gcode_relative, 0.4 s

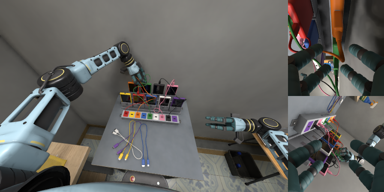R 410 -309 150, 9 97 -21, -58 22 78, 41, tips 19 -29 131, 19 29 131, -19 29 131, -19 -29 131. L 621 82 219, 1 -49 -87, 100 1 1, 38, tips 19 27 131, 19 -27 131, -19 -16 131, -19 15 131. Base. Camera 132 9 621, 66 8 -75, 13 -99 0

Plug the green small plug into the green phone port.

T1 G91 G1 X0.0 Y0.0 Z0.0 A0.0 B0.0 C0.0 S41.3
T2 G91 G1 X0.6 Y-1.5 Z3.4 A0.0 B0.4 C-0.1 S37.3
